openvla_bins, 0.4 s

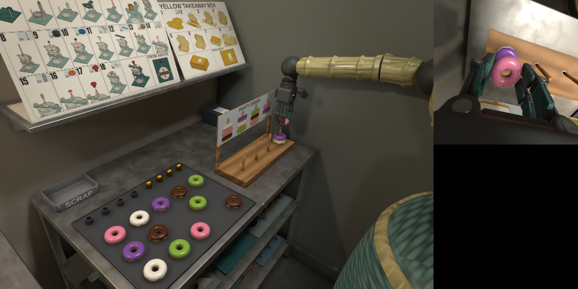R 296 -115 1234, -4 87 49, -63 36 -69, 49. Base. Camera 647, 4 -87 -49

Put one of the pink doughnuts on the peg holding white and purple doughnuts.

127 134 131 128 128 128 110 128 128 128
